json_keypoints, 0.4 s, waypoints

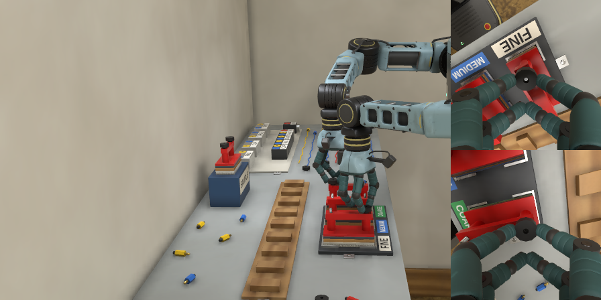R 429 82 102, 0 -1 -100, 97 -22 0, 19, tips 18 -18 130, 19 18 130, -19 7 126, -19 -5 126. L 371 311 103, 0 0 -100, 49 87 0, 19, tips 18 18 130, 19 -18 131, -19 -6 127, -19 5 127. Base. Camera 393 1740 596, 19 -95 -24, -98 -18 -6
{"right": {"points": [429.7, 83.1, 222.4, 410.3, 86.4, 102.4, 448.6, 77.6, 102.4], "thumb": [18.2, -17.6, 130.2], "index": [18.6, 17.9, 130.5], "middle": [-18.6, 6.9, 126.3], "ring": [-18.6, -4.5, 126.0]}, "left": {"points": [371.7, 310.7, 222.9, 380.9, 328.0, 102.9, 361.8, 293.9, 102.9], "thumb": [18.3, 17.6, 130.4], "index": [18.6, -17.7, 130.6], "middle": [-18.6, -6.0, 126.7], "ring": [-18.6, 5.5, 126.8]}, "base": [0.0, 0.0, 0.000]}

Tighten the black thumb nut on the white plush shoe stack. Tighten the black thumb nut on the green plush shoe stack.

{"right": {"points": [416.4, 95.5, 222.8, 413.0, 107.0, 102.8, 419.2, 83.5, 102.9], "thumb": [19.0, -6.1, 126.2], "index": [18.6, -0.4, 123.6], "middle": [-18.6, 3.5, 124.4], "ring": [-18.6, -1.2, 124.1]}, "left": {"points": [355.6, 301.1, 222.2, 367.9, 301.9, 102.2, 343.1, 301.0, 102.2], "thumb": [18.3, 10.4, 128.6], "index": [18.6, -6.9, 127.1], "middle": [-18.6, -8.0, 127.5], "ring": [-18.6, 7.8, 127.5]}, "base": [0.0, -0.2, 0.000]}
